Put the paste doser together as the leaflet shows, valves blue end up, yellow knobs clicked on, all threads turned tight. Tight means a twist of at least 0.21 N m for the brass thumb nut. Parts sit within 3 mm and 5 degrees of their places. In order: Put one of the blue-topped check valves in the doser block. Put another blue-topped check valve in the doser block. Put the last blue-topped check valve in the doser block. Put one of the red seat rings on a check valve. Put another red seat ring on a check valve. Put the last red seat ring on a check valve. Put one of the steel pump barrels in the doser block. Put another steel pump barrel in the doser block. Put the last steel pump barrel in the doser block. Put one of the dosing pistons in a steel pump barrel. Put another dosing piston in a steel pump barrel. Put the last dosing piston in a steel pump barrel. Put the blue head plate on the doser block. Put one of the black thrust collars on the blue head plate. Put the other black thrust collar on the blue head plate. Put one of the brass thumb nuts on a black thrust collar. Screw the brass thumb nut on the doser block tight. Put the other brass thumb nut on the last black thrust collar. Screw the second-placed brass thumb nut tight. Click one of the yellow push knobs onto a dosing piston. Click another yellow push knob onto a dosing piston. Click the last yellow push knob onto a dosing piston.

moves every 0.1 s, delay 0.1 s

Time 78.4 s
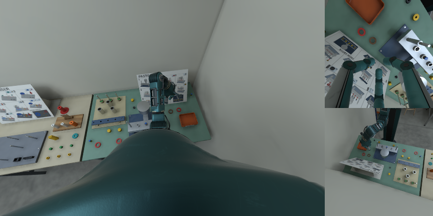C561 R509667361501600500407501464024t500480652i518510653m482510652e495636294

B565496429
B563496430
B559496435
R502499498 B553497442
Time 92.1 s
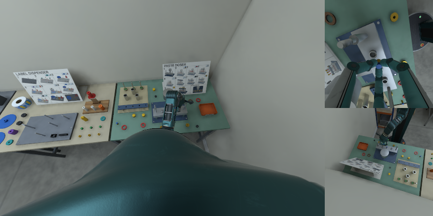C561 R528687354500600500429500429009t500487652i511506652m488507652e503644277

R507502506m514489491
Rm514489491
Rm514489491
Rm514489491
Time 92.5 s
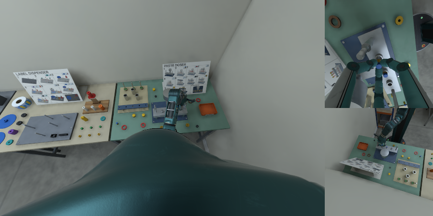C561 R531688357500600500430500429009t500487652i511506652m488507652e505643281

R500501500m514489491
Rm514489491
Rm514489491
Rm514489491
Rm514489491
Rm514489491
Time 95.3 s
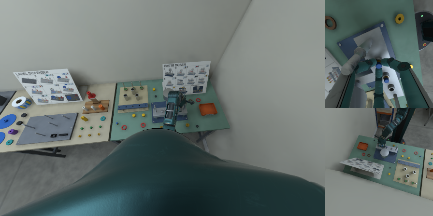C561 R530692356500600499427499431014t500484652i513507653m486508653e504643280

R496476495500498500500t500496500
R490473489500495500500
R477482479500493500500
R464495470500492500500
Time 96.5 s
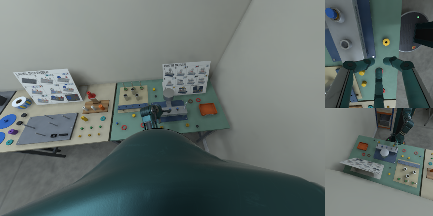C561 R486693332501600500453500412024t500480652i518510653m483510653e495650256

R449514491500490501500
R448513494500489501500
R447512496499488501500
R446510498499488501500
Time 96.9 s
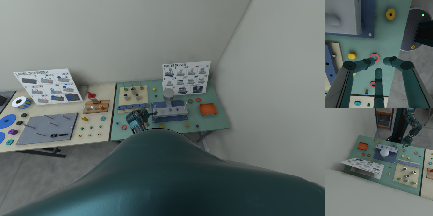C561 R463699329501600500468500405024t500480652i518510653m483510653e492649256

R446509500500489501500
R446509502500489501500
R446508504500488501500
R446506506500488501500
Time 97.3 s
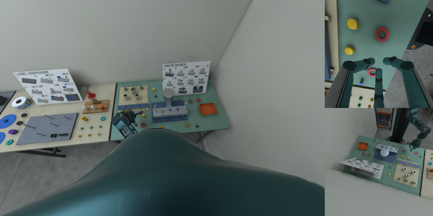C561 R439703329501600500485500401024t500480652i518510653m483510653e483647263

R446505507500487501500
R448505509500487501500
R452506510500488501500
R459507510500489501500
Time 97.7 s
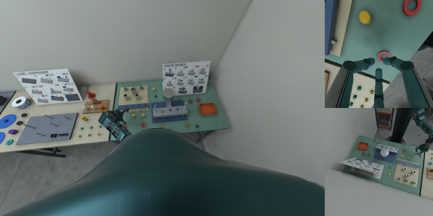C561 R415706333501600500505500400024t500480652i518510653m483510653e468641272

R472507507501490501500
R485507504501493501500
R494504502500496501500
hold
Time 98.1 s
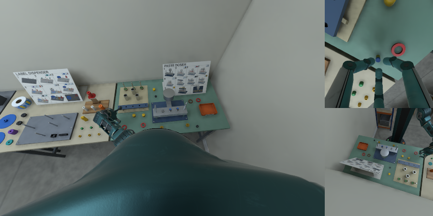C561 R405709336501600500518500402024t500480652i518510653m483510653e457633278

hold
hold
hold
R500509500
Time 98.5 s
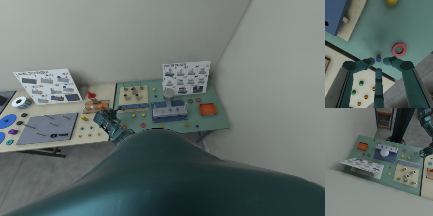C561 R404709336500600500518500402024t500480652i518510653m483510653e457633279

R499518500
R498518500
R499514500
R500508500
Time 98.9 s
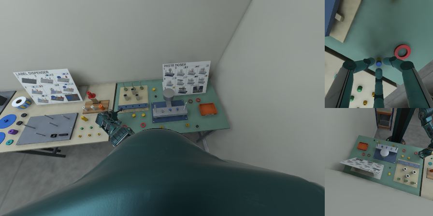C561 R404716336500600500518500402024t500480652i518510653m483510653e454630281

hold
hold
hold
hold
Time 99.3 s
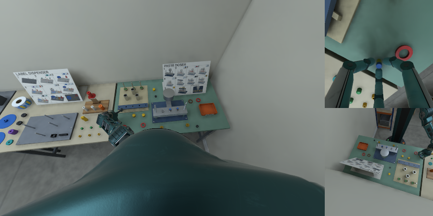C561 R404717336500600500518500402024t500480652i518510653m483510653e453628282

hold
Rt500505500i495497500m505497500
hold
Rt500505500i495497500m505497500
Rt500505500i495497499m505497499
Rt500505500i495497499m505497499
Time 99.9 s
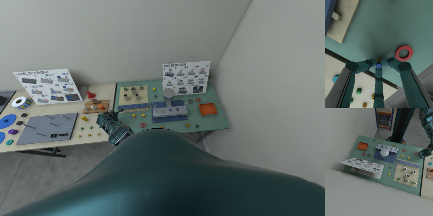C561 R404717336500600500518500402014t500485652i513508653m487508653e453629282

Rt500503499i495497498m505497498
Rt500506496i490494494m510494494
Rt500511493i485491490m515491490
R500496501t500512493i485491490m516491490
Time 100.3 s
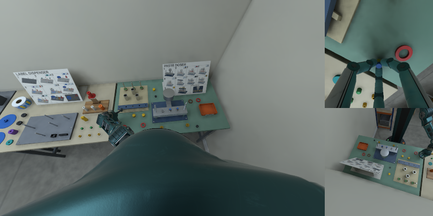C561 R404717336500600500518500402010t500486652i512507653m489507653e453629282

R501490501501501499500
R505483504501503499500m514492491
R511476508500506500500
R519470514500509500500
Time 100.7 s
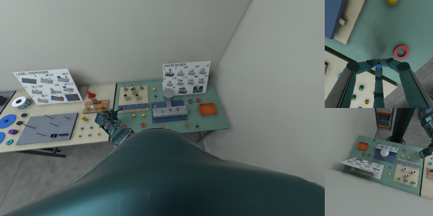C561 R406712337501600501515501401009t500487652i511507652m489506652e455631280

R526466518499511500500
R531465519499512500500
R533465520500512500500
R535467519500512499500
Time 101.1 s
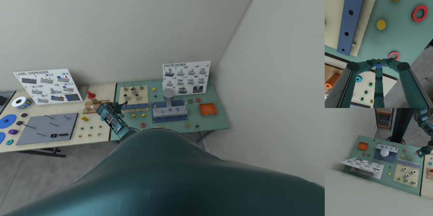C561 R417697345500600500498500400009t500487652i511507652m489506652e463635280

R537468518500513499500
R538470517500513499500
R540472516500513499500
R541473516500513499500
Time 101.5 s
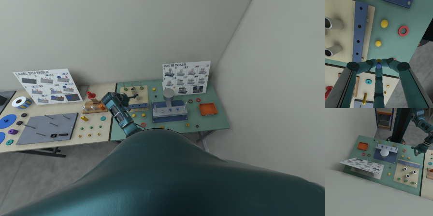C561 R432684351500600501481501402009t500487652i511507652m489506652e469637283

R542474515499514500500
R543476513499514500500
R545478512500514499500
R547481510500514499500
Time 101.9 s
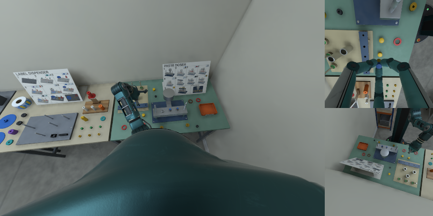C561 R451673357500600500461500408009t500487652i511507652m489506652e475636287

R548484508500515499500
R549487506500516499500
R550491504500516500500
R550498501500516500500
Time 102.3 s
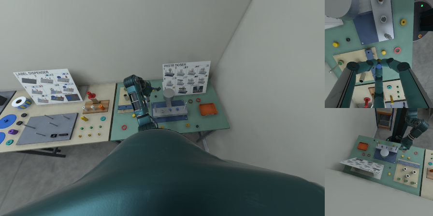C561 R475665361500600500438500421009t500487652i511507652m489506652e481636291

R550506497499516499500
R545516492499516499500
R537528487500514499500
R525536485500511499500
